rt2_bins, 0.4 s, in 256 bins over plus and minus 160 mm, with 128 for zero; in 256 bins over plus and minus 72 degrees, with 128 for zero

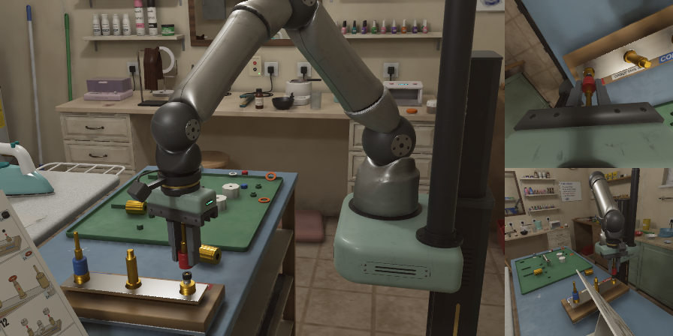R 364 425 116, 0 0 -100, 95 -30 0, 24. Base. Camera 48 1176 538, 24 -92 -32, -97 -24 -3

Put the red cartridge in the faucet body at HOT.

0 128 128 115 128 128 128 222 128 128 128
